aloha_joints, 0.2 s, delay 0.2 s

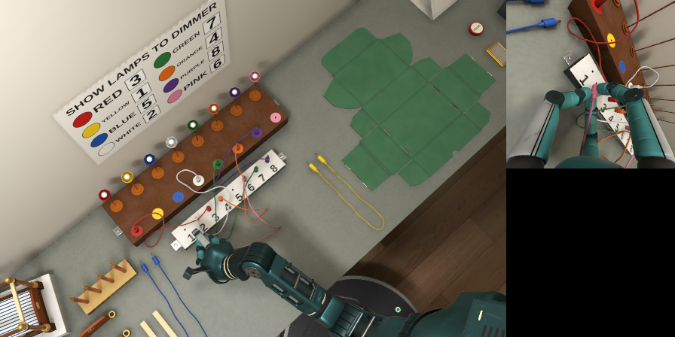R joints 10 7 104 27 -78 62, 576 -65 837, 70 -32 -64, -7 -92 38, 5, tips 0 -7 150, 17 10 152, -5 3 150. Torso joints 649. Base. Camera 352 89 2211, 13 -27 -96, -91 -41 0
[0.170, 0.125, 1.817, 0.469, -1.357, 1.076, 0.03, 0.000, -0.007, 0.150, 0.017, 0.010, 0.152, -0.005, 0.003, 0.150, 0.649, 0.000, 0.000, 0.000]

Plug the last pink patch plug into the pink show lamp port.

[0.169, 0.144, 1.882, 0.462, -1.432, 1.115, 0.01, 0.000, 0.007, 0.142, -0.006, -0.003, 0.138, 0.013, -0.007, 0.137, 0.649, 0.000, 0.000, 0.000]
